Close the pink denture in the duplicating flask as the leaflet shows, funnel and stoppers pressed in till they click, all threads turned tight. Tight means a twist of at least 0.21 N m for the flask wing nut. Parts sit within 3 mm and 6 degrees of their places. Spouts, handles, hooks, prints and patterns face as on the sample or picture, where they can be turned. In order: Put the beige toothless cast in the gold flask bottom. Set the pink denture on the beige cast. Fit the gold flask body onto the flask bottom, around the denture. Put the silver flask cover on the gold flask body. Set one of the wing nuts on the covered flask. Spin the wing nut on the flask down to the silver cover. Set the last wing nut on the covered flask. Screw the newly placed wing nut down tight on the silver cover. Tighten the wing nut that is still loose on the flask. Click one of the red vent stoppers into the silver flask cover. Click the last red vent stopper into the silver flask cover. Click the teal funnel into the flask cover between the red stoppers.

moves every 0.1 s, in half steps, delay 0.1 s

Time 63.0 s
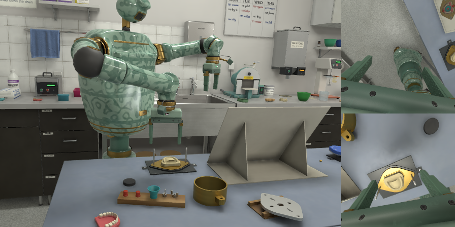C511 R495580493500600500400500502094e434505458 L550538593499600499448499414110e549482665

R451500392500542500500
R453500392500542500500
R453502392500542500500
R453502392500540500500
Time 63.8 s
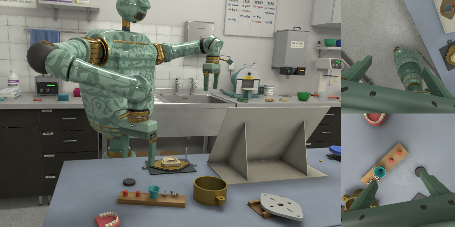C511 R474580447500600500419500559094e405503456 L550538593499600499448499414110e549482666

R453502390500540500500
R454506394498540500500
R455518399498538500500
R461536410498534500500
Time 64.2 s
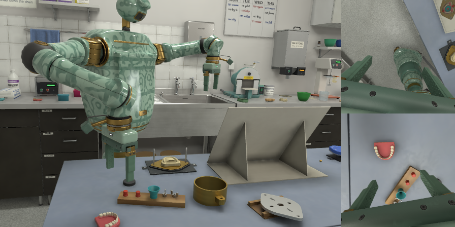C511 R465581427500600500437500577094e403503457 L550538593499600499448499414110e549482666

R473558434498524500500
R485572460498516500500
R494572481
R501562494
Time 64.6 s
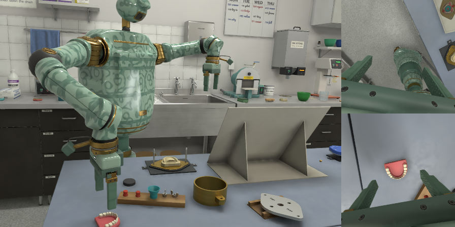C511 R459594414499600500451499587094e408508457 L550538593499600499448499414110e549482666

R502538502
hold
hold
hold
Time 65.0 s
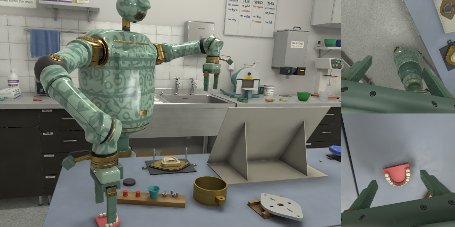C511 R460600414500600500450500587094e411512457 L550538593499600499448499414110e549482665

hold
hold
R500516498
R497530497
R498536498
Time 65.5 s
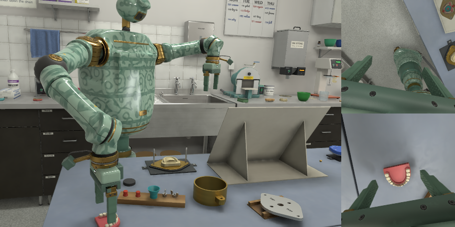C511 R459603414500600500450500587094e413514457 L550538593499600499448499414110e549482665

R500534500
R500526500
R500518500
hold
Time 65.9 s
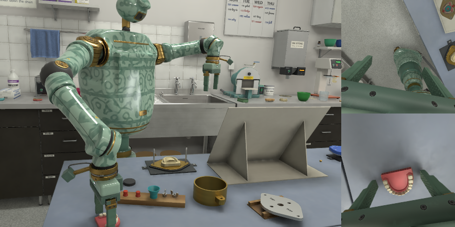C511 R459609414499600500450500587094e415517458 L550538593499600499448499414110e549482665

hold
hold
R500500500500500498469
hold
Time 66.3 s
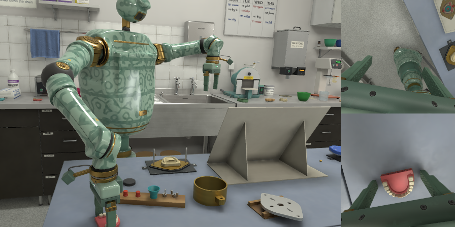C511 R459610414500600500450500587092e415518458 L550538593499600499448499414110e549482665

hold
hold
hold
hold
R500466502
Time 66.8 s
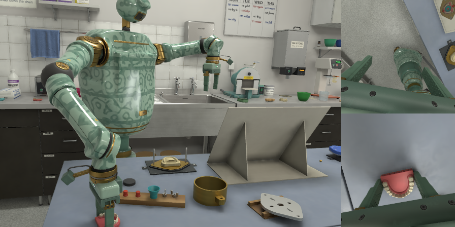C511 R459610414500600500450500587067e415518458 L550538593499600499448499414110e549482665

R498432502
R497414503
R499412504502498502500
R505414513502494502500
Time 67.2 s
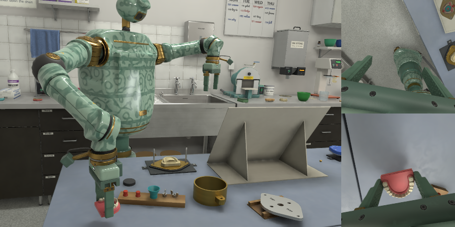C511 R459596414501600499450501587067e410511457 L550538593499600499448499414110e549482665

R510420528500490502500
R522436554500480500500
R534454580500470500500
R542476597500462502500
